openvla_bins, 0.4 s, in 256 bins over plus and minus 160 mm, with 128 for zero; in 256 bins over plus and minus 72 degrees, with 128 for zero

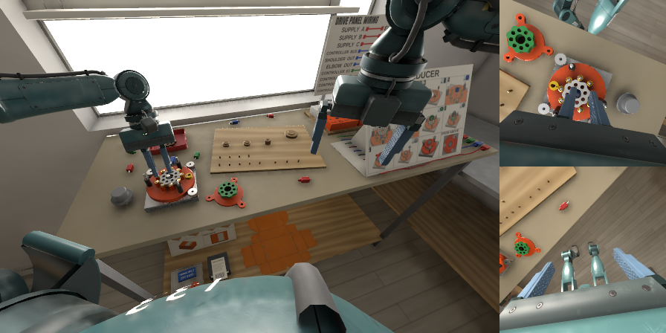R 181 -27 331, 0 73 68, 97 18 -19, 110. L -237 10 490, 12 89 43, -92 27 -30, 24. Base. Camera 425, 0 -73 -68

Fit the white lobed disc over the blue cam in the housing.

128 128 128 128 128 128 255 128 127 129 134 153 153 55 128 128 128
